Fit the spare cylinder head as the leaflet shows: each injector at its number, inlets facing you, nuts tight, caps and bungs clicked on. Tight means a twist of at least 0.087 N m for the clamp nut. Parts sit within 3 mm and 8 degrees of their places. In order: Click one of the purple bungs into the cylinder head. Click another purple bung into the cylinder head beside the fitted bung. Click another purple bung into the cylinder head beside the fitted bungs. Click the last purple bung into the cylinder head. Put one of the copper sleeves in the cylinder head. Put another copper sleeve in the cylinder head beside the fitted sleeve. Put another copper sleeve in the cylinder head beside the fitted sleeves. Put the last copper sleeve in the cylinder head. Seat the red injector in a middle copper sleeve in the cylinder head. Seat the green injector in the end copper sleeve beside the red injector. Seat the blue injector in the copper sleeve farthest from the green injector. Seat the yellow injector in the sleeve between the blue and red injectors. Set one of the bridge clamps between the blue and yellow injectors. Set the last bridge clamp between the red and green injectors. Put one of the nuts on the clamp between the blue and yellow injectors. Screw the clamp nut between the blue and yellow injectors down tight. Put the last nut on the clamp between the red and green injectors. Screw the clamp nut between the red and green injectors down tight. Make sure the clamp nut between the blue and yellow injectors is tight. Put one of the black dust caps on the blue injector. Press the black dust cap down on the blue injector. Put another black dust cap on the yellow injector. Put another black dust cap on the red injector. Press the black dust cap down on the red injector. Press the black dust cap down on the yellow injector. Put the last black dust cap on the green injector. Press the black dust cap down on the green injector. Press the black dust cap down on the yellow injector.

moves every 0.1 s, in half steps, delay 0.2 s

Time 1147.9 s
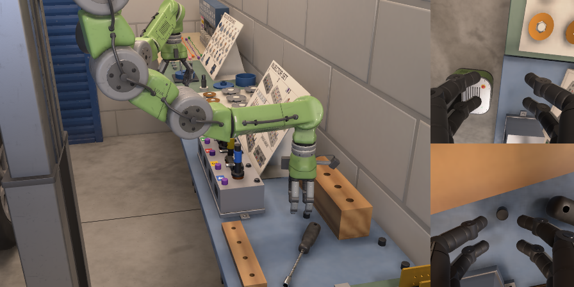C524 R554664512499600500492500400028t518479647i518523646m482523646r482478647e484586484 L463622660500600500596500527056t518536647i518464646m482464647r482537646e438580590

Rt500506500i500495500m500496500r500505500
Rt500500499i500501500m500495500r500504500
Rt500504498i500496498m500498499r500504499
Rt500508497i500490496m500493497r500508497
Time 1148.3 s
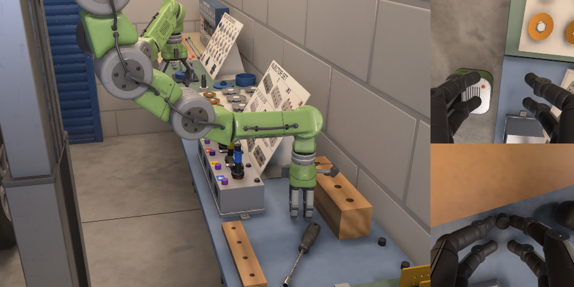C524 R554668512500600500491500400014t518486648i518516647m482513646r482487647e484587484 L463622660500600500596500527056t518536647i518464646m482464647r482537646e438580590

Rt500509497i500487496m500492496r500508496
hold
R499496496i500488496
R497482497m500497499
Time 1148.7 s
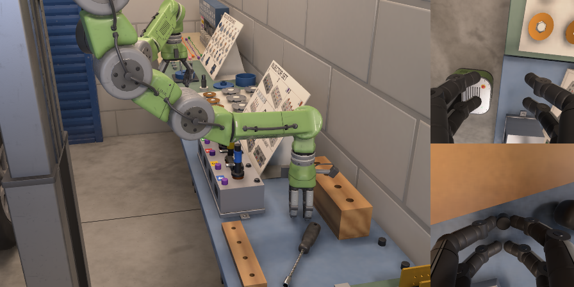C524 R554668512500600500491500400012t518488647i518516647m482507644r482494644e484587484 L463622660500600500596500527056t518536647i518464646m482464647r482537646e438580590

R496462501
R488440509
R477426515
R466416522
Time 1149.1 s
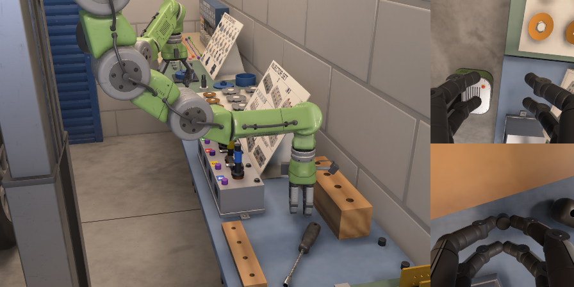C524 R553662513500600500491500400012t518487647i518516647m482507644r482494644e482586484 L463622660500600500596500527056t518536647i518464646m482464647r482537646e438580590

R461412527
R461410529
R462410531
R458410532
